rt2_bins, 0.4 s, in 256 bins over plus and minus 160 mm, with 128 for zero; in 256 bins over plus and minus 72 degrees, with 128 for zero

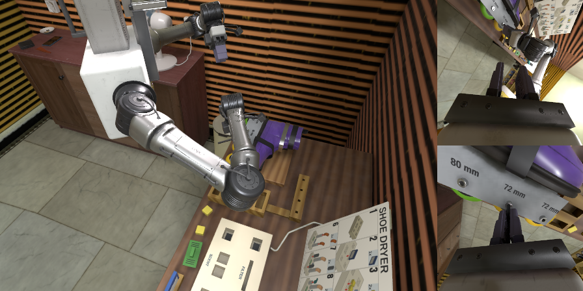R 373 -173 138, 11 1 -99, 0 -100 -1, 5. L 369 39 373, 4 -70 -71, 4 -71 70, 24. Base. Camera 150 -894 878, 14 68 -72, 97 -23 -3

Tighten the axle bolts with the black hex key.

0 129 131 128 128 128 108 255 128 128 128 128 128 128 189 128 128 128
